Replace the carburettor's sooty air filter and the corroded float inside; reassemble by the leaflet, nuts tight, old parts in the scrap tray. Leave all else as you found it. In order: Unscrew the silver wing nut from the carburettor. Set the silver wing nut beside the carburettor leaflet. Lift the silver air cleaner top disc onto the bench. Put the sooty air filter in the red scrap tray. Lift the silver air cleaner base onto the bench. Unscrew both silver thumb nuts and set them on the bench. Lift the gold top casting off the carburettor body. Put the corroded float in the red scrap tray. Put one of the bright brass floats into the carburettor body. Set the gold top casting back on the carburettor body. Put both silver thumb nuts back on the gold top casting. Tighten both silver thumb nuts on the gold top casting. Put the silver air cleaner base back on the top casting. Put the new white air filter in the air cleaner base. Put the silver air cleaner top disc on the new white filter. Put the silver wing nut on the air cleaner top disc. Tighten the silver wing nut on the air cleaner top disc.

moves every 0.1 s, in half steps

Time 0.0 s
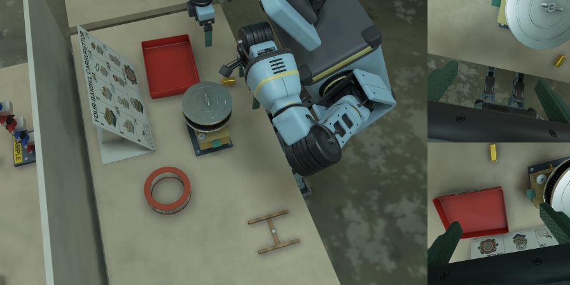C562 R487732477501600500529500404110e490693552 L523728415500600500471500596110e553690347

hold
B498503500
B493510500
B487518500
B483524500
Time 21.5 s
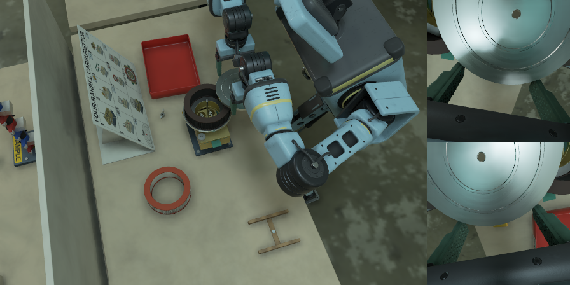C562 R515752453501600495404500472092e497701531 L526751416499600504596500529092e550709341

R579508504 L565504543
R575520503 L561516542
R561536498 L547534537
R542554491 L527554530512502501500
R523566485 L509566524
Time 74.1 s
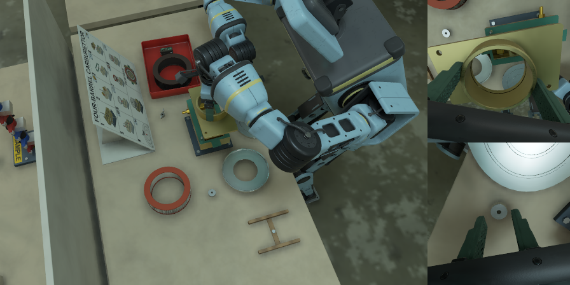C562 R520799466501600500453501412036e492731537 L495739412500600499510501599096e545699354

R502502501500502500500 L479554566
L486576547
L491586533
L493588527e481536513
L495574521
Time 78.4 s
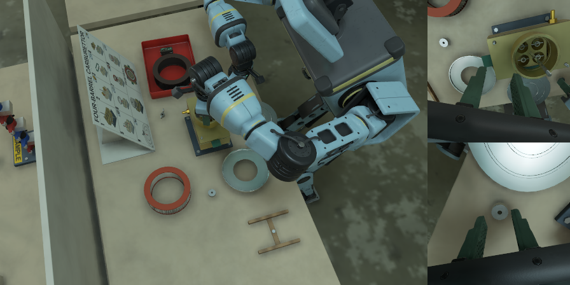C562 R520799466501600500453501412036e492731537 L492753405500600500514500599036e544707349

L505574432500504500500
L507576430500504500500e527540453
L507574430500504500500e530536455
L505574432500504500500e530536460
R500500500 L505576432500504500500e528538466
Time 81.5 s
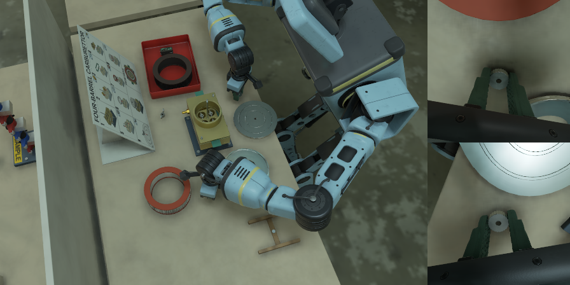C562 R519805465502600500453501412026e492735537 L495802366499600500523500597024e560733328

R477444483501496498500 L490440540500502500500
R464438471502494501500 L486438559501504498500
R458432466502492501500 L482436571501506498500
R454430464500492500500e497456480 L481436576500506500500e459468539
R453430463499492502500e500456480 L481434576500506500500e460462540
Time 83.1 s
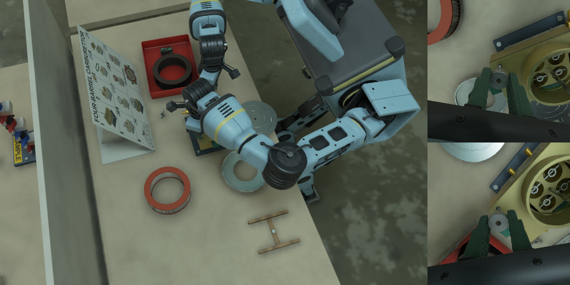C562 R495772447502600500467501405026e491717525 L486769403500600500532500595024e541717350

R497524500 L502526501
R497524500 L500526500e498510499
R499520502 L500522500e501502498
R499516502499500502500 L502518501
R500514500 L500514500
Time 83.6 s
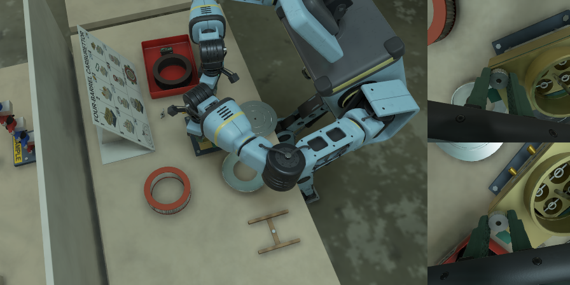C562 R495777448501600500467501406026e491720525 L486776404500600500532500595024e541719350

R500516500 L500516500
R500514500 L498514499
L498508499
hold
hold
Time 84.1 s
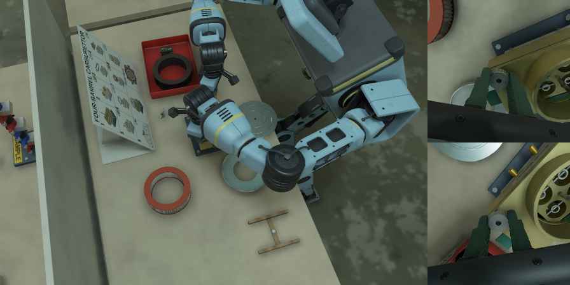C562 R495780448501600500467500406026e490722525 L486778403500600500532500595024e541720350

R500502500500546500500e501490498 L498506499502546501500
R500502500500592500500 L498506499502592501500
R498502499500608500500 L498506499500608500500
R498502499500608500500 L498506499500608500500e501504498
R498502499500608500500 L500506500500610500500
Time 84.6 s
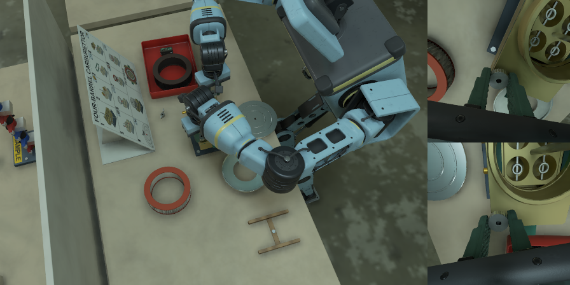C562 R495780448501600500411501454026e491720525 L486778403500600500588500547024e541722349

R498504499501600498510 L500506500499602502512
R497504498501562498500 L500506500500564500500
R498502499500522500500 L498502499500522500500
L499498502
R502498501500496500500 L500498500500496500500
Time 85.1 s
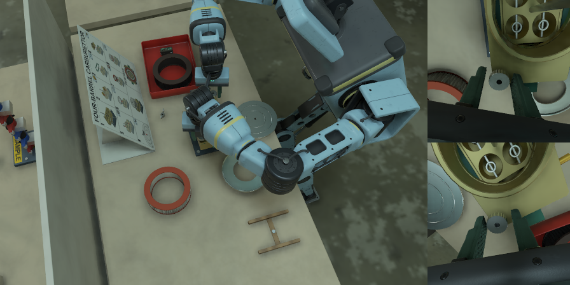C562 R495780448501600500400501501036e491719525 L486778403500600500600500500036e540723349

R507496508500482500500 L493496492500484500500
R514494515500470500500e502492514 L485494484500470500500
R511496523500464500500e502494521 L487494478500462500500e504492495
R508498526500462500500e502498524 L490496473499462502500e507492490
R514498525501460498500 L484496468498460503500e506496492
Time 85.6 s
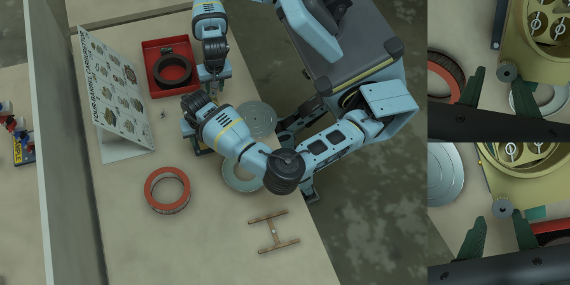C562 R497780453500600500404501472036e491718529 L486778399502600500596498528038e541723348

R518498516501460498500 L476496472499460504500e502496497
R518500506500460497500 L472496487502460504500e496496505
R519500501498460499500 L480498500502460501500e497496508
R522500494498458499500 L483498510500460503500
R522500484497458498500 L485498517502462501500
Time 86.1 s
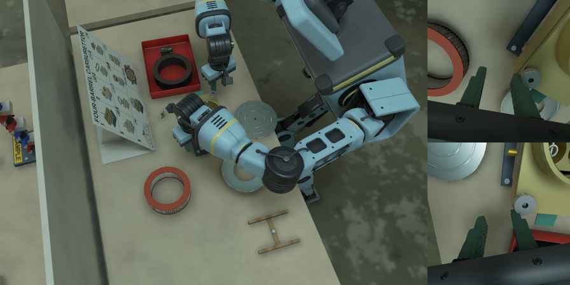C562 R500779456501600502418502442034e492718532 L480778396500600499581501559035e541721349

R518500476497460498500 L490500520503462500500
R508500476498460499500 L493498520503462500500
R499500477497460500500 L499498522503462500500
R492500477497460500500 L504498525503462500500
R481500479496462502500 L515498526503462500500e498494503
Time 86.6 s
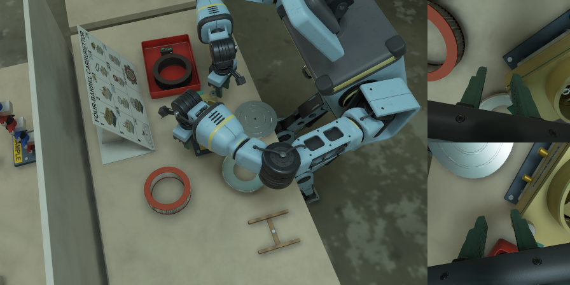C562 R503780451503600501449502414035e491719527 L478778400499600500552501586036e539722352

R471500486498464503500 L526498519504462498500e505488494
R465498494499464504500 L531498508502462497500
R458498496499464504500 L539498504501464496500
R451498506501466506500 L545500496499464494500
R459498515500466503500 L538500486498464496500
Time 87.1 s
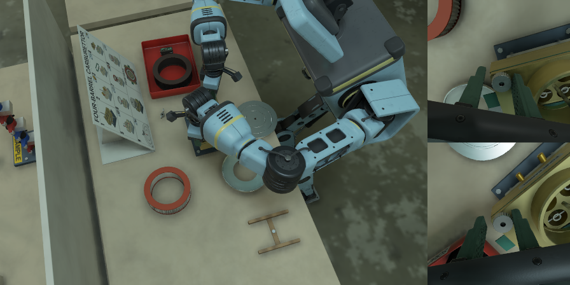C562 R495780449502600500483500402036e490722526 L486777402499600501517499598037e541720349

R465498517502464501500 L535500483498464496500
R467498518503464502500e502496514 L530500483500462497500
R474498525503464502500e503494520 L523500475497460498500
R485498527503462500500 L514500471496460499500e515490483
R496498519503460500500 L505500469497460500500
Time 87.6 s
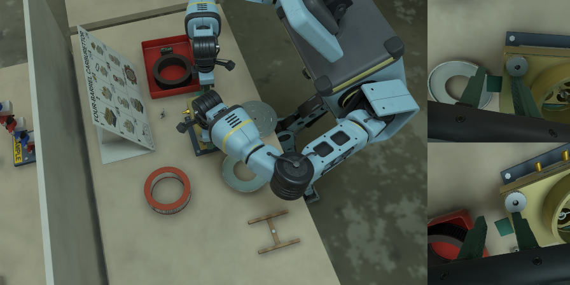C562 R488779453501600500517500401036e491722530 L493778399501600501483499599036e545719344

R502500514502460501500 L493500472499460502500
R512500514501460498500 L485500479499458502500
R519500514501460496500 L477500483499458502500
R522500507500458497500 L476500492500460503500
R519500501500460500500 L480500500500460503500
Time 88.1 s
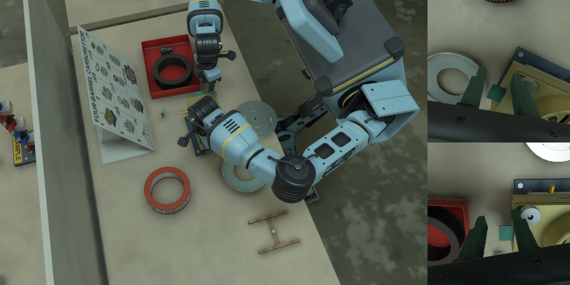C562 R491779457500600501552501414035e492723534 L490778394501600500448500586035e546719342

R521502495500462497500 L481500506499460502500e491492513
R518502489500460497500 L479500515500462503500e488490516
R517502480498460499500 L488500523502464501500
R511502471498460499500 L497500525502462501500
R500500466498462499500 L503500530503462502500
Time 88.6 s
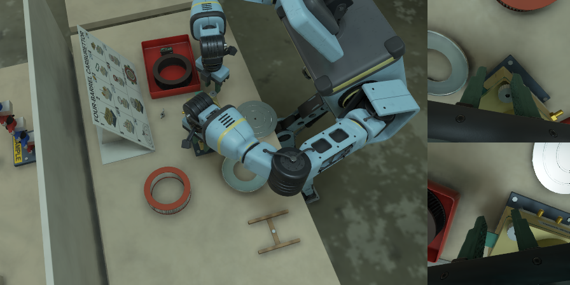C562 R495779455501600502577500436035e491723531 L486777396500600499423501563036e544718346

R492502464497466500500 L506500536504466501500
R490504463495482504500 L506502539504482498500
R493506472498496503476 L503506532502496497476
R498506486 L500506517
L498502506
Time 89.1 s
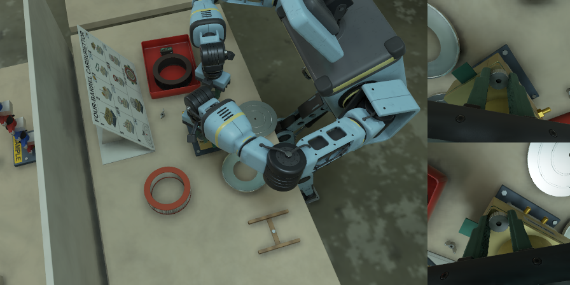C562 R495780448502600501587499450026e490724524 L486778403499600500413499550025e541718350

R496502499499502502500
hold
hold
R494502501499548502500e502490501 L500500500500546500500e498500499
R494502501499594502500 L500500500500592500500
R494502501500608503500 L500500500498608499500e501504498
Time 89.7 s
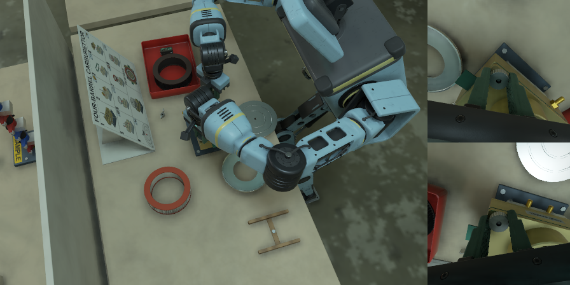C562 R495780448502600500565499424025e490723525 L486778403499600501435499576024e541719349

R494502501500610503500 L500500500498608499500
R494502501502612501500 L500500500500608500500
R494502501502612501500 L500500500499608502500e497510500
R496502502500612500500e501490498 L500500500499610502500
R499502502499606502500 L500500500499606502500
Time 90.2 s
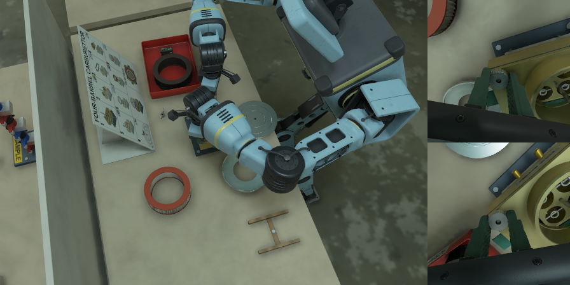C562 R495780448501600501467501406024e490721525 L486778404500600501533499594024e541721349

R500502500500592503500 L500500500499590502500e501502498
R500500500500470500500 L500500500500470500500
hold
hold
hold
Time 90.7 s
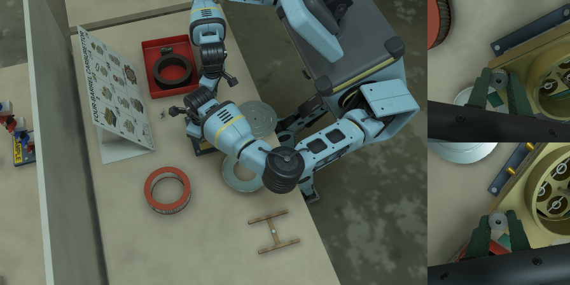C562 R495780448501600500460501408024e490721525 L486778404500600501539499592024e541721349

hold
L500500500500530500500
L500500500500562500500
L500500500500572500500
L500500500500572500500e500500500
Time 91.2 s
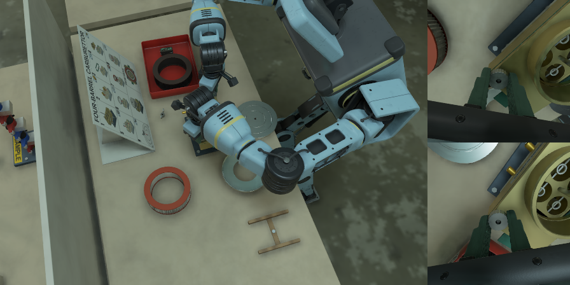C562 R495780448501600500461501408024e490721525 L486778404500600501565499576024e541723349

L500500500499572502500
L500500500499572502500
L500500500499572502500
R500500500 L500500500500574503500e502500497
L500500500500574503500
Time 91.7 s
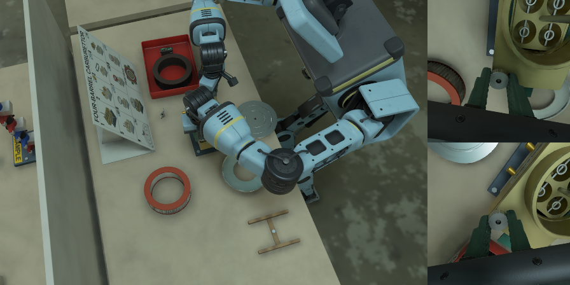C562 R495780448501600500461501408024e490721525 L486778404500600501599499511024e541723349

L500500500499570502500
R500500500500500500500 L500500500500488500500
hold
hold
hold
hold
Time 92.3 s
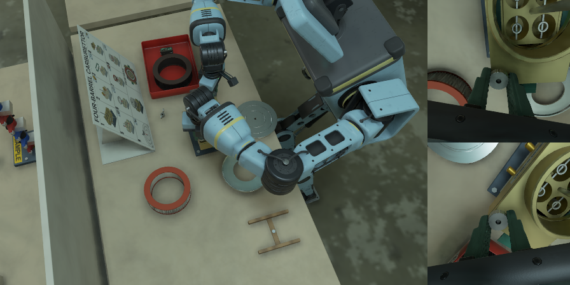C562 R495780448501600500461501408024e490721525 L486778404500600501600500501024e541724349

R500500500500528500500 L500500500500526500500e499496502
R500500500500558500500 L500500500500556500500
R500500500500572500500 L500500500500570500500
R498500499500572500500 L500500500500572500500e499502502
R498500499500572500500 L500500500502572501500
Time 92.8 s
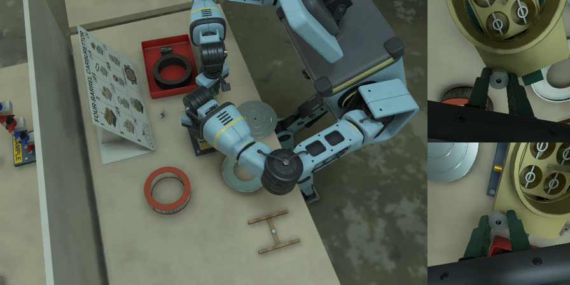C562 R495780448501600501425501434025e490721525 L486778403501600501591500459025e540724349

R498500499500574500500 L500500500502574501500
R500500497500574500500 L500500500499574502500e500500500
R498500496499568502500e501490498 L500500500499568502500
R497500498499542502500 L500500500502542501500
R496500499500514500500
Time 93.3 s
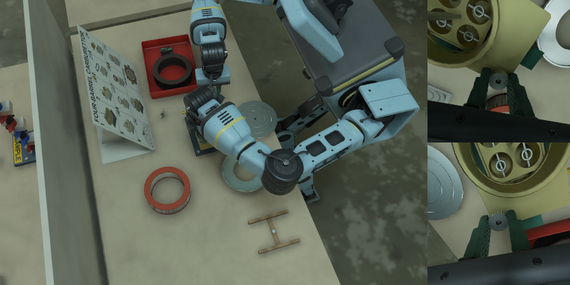C562 R495780448501600501401501487024e491719525 L487778404500600501553501415025e541725349

L498500499500502500500
hold
R500500500500500500500
hold
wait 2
R498500499500498500512 L498500499500500500511
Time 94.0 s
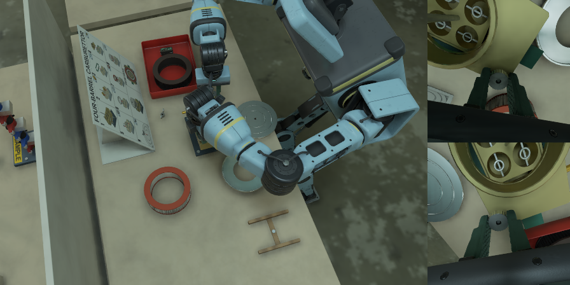C562 R495780448501600501401501488024e491719525 L487778404501600501552501415025e541725349

hold
hold
hold
R502500501
R498486506 L504482498500494500500
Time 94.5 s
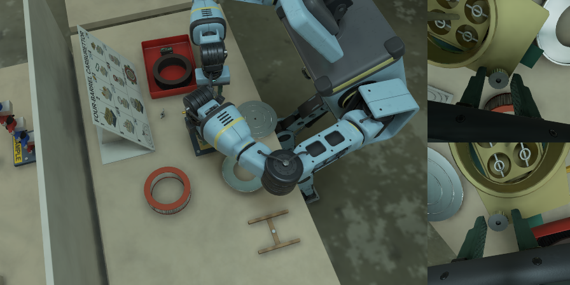C562 R495780448501600501401501487036e491719525 L486778403501600501552501415036e541725349

R493468512500498500524 L508462493498488499516
R488466533500494500500 L517462483498472499500
R483480557500490500500 L530478473500452500500
R476490577500488500500 L540500462500434500500e534494458
R473496587500488500500e523504584 L548518456498422499500e543496452
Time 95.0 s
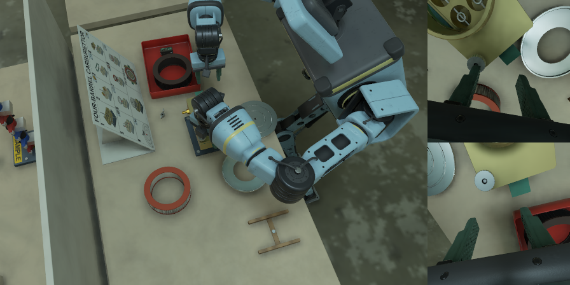C562 R490774462501600500402501480060e493718537 L494773396500600500584500445052e546721342

R471496590500486500500e528504587 L550542452498418499500
R472496586500486500500e531506580 L549564454500418500500
R479502572500490500500e528508563 L548580456501422498500
R484498553500492500500 L545578459501428498500
R491496528 L537564467500442500500
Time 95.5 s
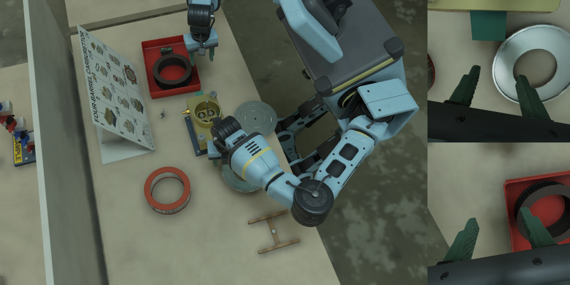C562 R484773482501600500405501470060e501720557 L507791384500600501599500515052e558728329

L528548476500458500500
R499500502 L515528486498476499500
hold
hold
hold
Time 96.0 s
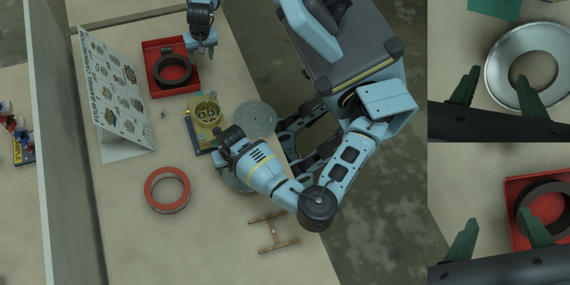C562 R484773482501600500405501470060e501720558 L510796382500600500596500530052e562732327

L496514499
L496528499
L497532500
L500528500
L500526500
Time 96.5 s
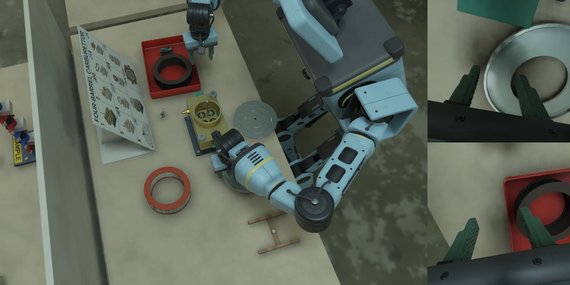C562 R484773482501600500405501470060e501720558 L509802382501600500596499529052e561735327

L500524500
L500514500
hold
hold
L500500500502502501476
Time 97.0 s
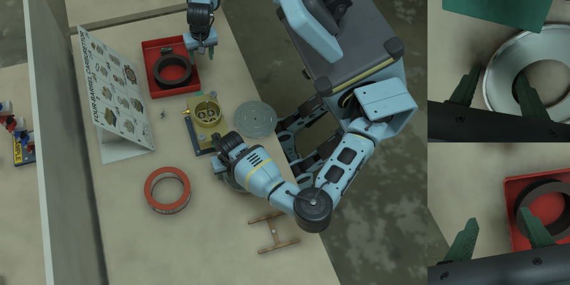C562 R484773482501600500405501470060e501720558 L509805382500600500596500529051e561737328

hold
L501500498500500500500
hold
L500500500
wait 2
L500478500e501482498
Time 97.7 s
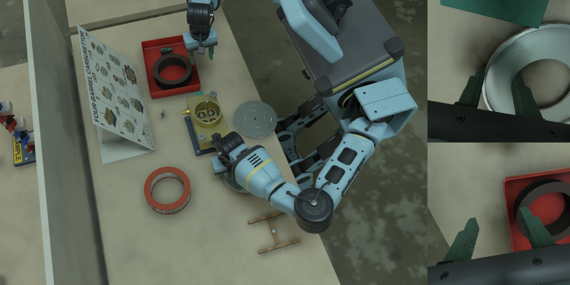C562 R484773482501600500405501470060e501720558 L509805382500600500596500529038e562737327

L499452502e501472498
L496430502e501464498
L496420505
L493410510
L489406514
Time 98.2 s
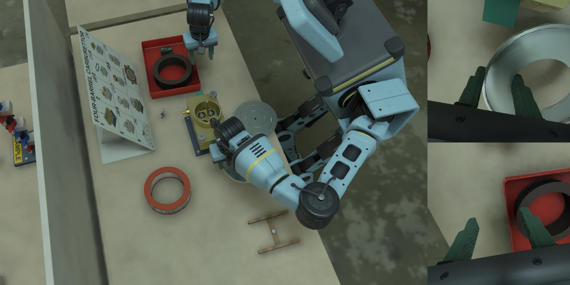C562 R484773482501600500405501470060e501720558 L508784383500600500596500529038e561727327

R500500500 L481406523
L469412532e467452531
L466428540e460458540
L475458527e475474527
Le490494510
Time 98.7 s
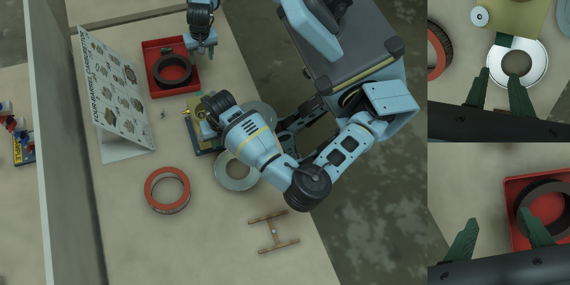C562 R484773482501600500405501470060e501719558 L501766391500600500596500528028e554717335

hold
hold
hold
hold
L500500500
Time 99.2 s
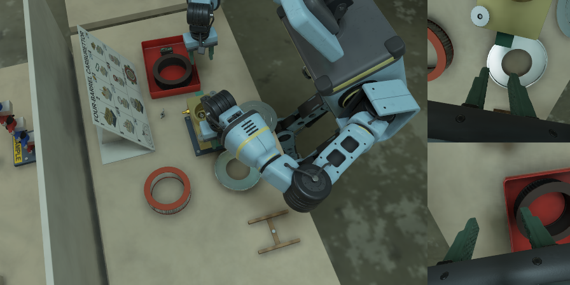C562 R484773482501600500405501470060e501719558 L501766391500600500596500529028e554717335

hold
hold
hold
L502524491500494500524
L506550482500488500500
L507574473500484500500
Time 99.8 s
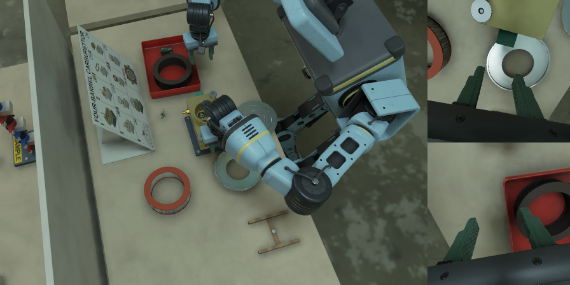C562 R484773482501600500405501470060e501719558 L502770389500600500595500532041e555720333

L508586469500480500500
L510594466500478500500e519540481
L509588467499478502500e520534483
L509570474499482502500e518530486
L506550482500488500500e510522493
